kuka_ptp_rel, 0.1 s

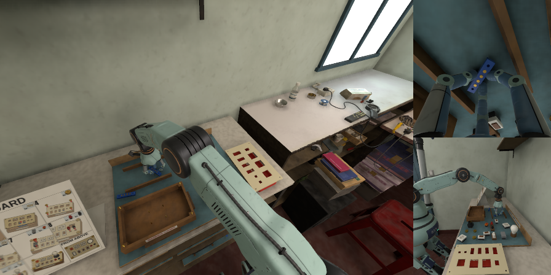R joints -22 59 55 -3 58 79, 596 252 29, 0 1 -100, 57 -82 0, 19, tips 0 -19 147, 14 9 146, -14 9 146. Torso joints 260. Base. Camera 50 180 732, 67 -26 -70, -36 -93 0

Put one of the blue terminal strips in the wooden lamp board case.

PTP_REL {A1 -0.04, A2 -0.44, A3 0.24, A4 0.00, A5 0.19, A6 0.03}
GRIP(0.4)
SET_middle({middle_x -1.2, middle_y -0.6, middle_z 0.9})
